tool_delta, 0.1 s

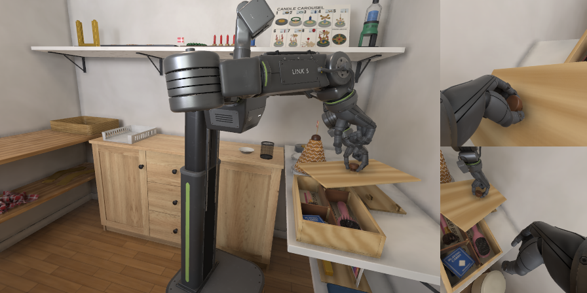R 321 141 519, 0 100 1, 99 0 14, 21, tips 12 16 104, 12 62 105, 5 37 62, -8 34 55, -18 33 50. L 513 279 771, 0 100 1, -84 -1 54, 18, tips 13 -22 104, 20 -54 106, 5 -52 104, -8 -36 47, -18 -35 43. Base. Camera 422, 1 27 96, 100 -4 0

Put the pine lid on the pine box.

R500500500500500500500t500499500i500500500m500500500r500500500l500500500 L527506498501501527485t501487497i498508498m500506497r500500500l501501501 B500500500
